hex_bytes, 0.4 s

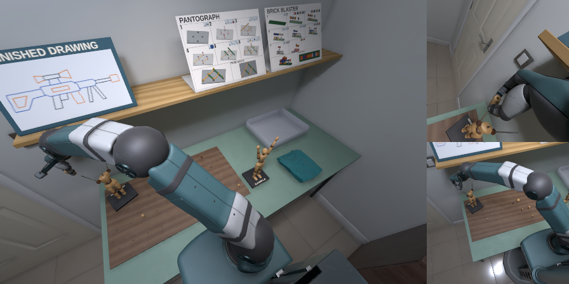R -571 543 348, -3 100 -1, -92 -3 39, 5, tips 15 33 124, 16 60 125, 6 45 63. Base. Head -28 47. Camera 947, 0 73 68, 100 0 0

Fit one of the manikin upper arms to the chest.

7AE7F291B7E180B829FFF800800800800800800800800800800800800800800
